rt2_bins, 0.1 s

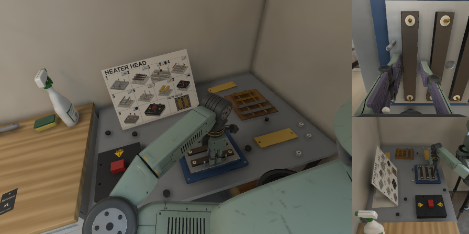R 489 41 891, 0 0 -100, 100 0 0, 33. Base. Camera 160 205 1459, 71 -10 -69, -25 -96 -11

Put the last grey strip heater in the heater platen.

0 130 127 137 128 128 132 215 128 128 128
